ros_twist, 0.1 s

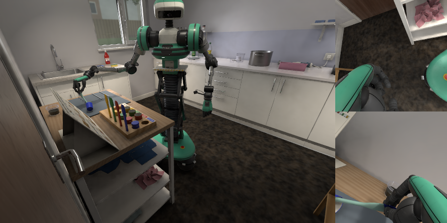R 442 -611 971, 43 3 -90, 82 -43 37, 0, tips 15 38 124, 24 50 126, 6 51 124, -10 43 55, -22 42 51. L 172 333 737, -43 0 -90, -90 0 43, 12, tips 17 -28 107, 18 -67 108, 6 -43 74, -10 -40 66, -22 -39 59. Base. Camera 1319 338 1347, -85 -24 -46, -26 97 -3

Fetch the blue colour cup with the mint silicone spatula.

right_twist: {linear: {x: 0.025, y: 0.049, z: 0.071}, angular: {x: -0.43, y: 0.24, z: -0.01}}
right_gripper: {position: 0.000}
right_thumb: {thumb_x: 0.000, thumb_y: 0.000, thumb_z: 0.000}
right_index: {index_x: 0.000, index_y: 0.000, index_z: 0.000}
right_middle: {middle_x: 0.000, middle_y: 0.000, middle_z: 0.000}
right_ring: {ring_x: 0.000, ring_y: 0.000, ring_z: 0.000}
right_little: {little_x: 0.000, little_y: 0.000, little_z: 0.000}
left_twist: {linear: {x: 0.000, y: 0.000, z: 0.000}, angular: {x: 0.00, y: 0.00, z: 0.00}}
left_gripper: {position: 0.012}
left_thumb: {thumb_x: 0.000, thumb_y: 0.000, thumb_z: 0.000}
left_index: {index_x: 0.000, index_y: 0.000, index_z: 0.000}
left_middle: {middle_x: 0.000, middle_y: 0.000, middle_z: 0.000}
left_ring: {ring_x: 0.000, ring_y: 0.000, ring_z: 0.000}
left_little: {little_x: 0.000, little_y: 0.000, little_z: 0.000}
cmd_vel: {linear: {x: 0.000, y: 0.000}, angular: {z: 0.00}}
